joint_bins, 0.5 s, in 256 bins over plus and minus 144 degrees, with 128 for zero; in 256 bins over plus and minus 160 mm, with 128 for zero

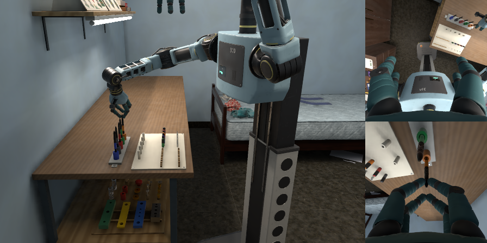R joints 63 57 -73 84 -118 102 -126, 466 -426 142, -21 -36 -91, 88 -48 -1, 3, tips 18 -9 132, 19 10 131, -19 7 131, -19 -6 131. L joints 162 6 -120 67 -19 107 -37, 348 17 620, 0 0 -100, 0 -100 0, 112, tips 19 66 131, 19 -66 131, -19 -66 131, -19 66 131. Torso joints 787. Base. Camera 635 983 614, -30 -89 -35, -95 32 0

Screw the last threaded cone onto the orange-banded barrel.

125 125 138 112 141 130 169 0 128 128 128 128 128 128 128 128 128 128 129 127 128 128 128 128 128 128 128 255 128 128 128 128 128 128 128 128 128 128 128 128 128 128 128 128
